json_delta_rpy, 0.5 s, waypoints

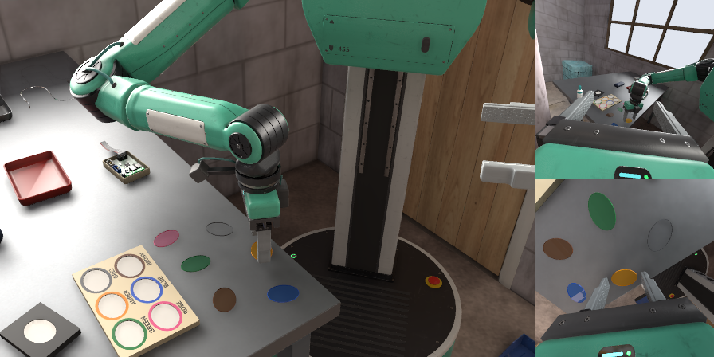R 475 -147 20, -1 1 -100, -90 -43 0, 59. L 583 151 326, -4 -100 -7, -100 4 5, 110. Camera 1144 53 633, -79 -22 -57, -27 96 0

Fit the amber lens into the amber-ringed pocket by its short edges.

{"right": {"position": {"x": 0.1, "y": -0.4, "z": -10.1}, "rotation": {"roll": 0.0, "pitch": -0.1, "yaw": 0.2}, "grip": 0.51}, "left": {"position": {"x": 0.1, "y": 0.0, "z": 0.0}, "rotation": {"roll": 0.0, "pitch": 0.1, "yaw": 0.0}}}
